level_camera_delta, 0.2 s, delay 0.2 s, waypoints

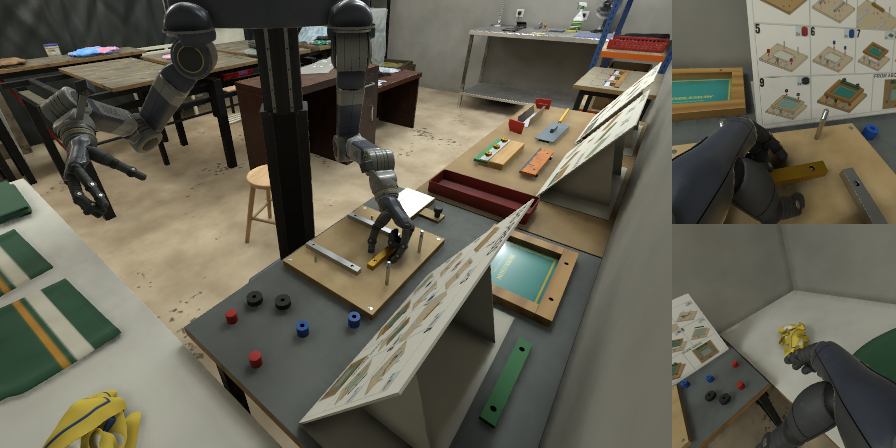R -436 340 613, 75 64 -13, -18 0 -98, 96, tips 15 -12 123, 21 106 124, 4 106 125, -13 107 122, -28 104 102. L 107 530 630, -39 76 -52, -80 0 60, 29, tips 15 -14 124, 15 -74 125, 6 -44 73, -10 -41 64, -21 -40 57. Base. Camera 561, -1 58 82, 100 1 0

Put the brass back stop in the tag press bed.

R500500500 L504468510500501500471t501478497i502515495m500500498r500500500l500500500 B500500500
